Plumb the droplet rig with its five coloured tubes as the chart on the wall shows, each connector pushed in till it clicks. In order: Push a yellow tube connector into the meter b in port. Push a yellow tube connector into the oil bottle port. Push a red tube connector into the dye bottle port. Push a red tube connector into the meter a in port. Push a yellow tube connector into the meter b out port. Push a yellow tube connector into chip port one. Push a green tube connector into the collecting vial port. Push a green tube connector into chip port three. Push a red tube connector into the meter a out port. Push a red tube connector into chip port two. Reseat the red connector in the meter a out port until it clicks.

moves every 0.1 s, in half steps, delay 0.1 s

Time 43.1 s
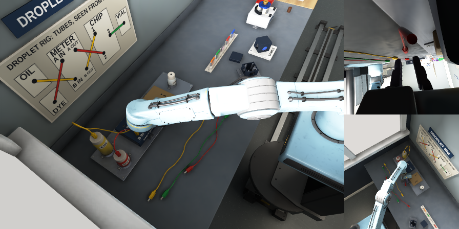C559 R497666348558571541442500582022e546609325

hold
hold
R505508504
R511518510
R514524513
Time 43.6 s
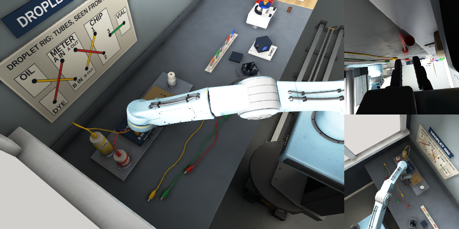C559 R498667349558571541443500582022e546608325

R516526514500498500500
R511522510
R505512503
R502506501
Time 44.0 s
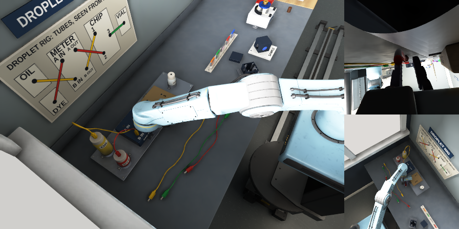C559 R500672351557571541442500581022e547606325

hold
hold
R500498500500500500478
hold
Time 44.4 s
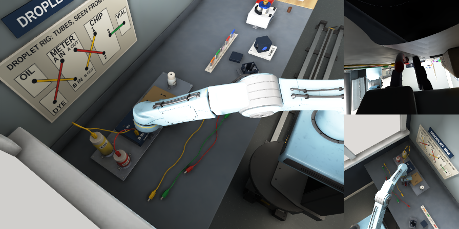C559 R500673351557571541442500581022e547606325

hold
hold
hold
hold
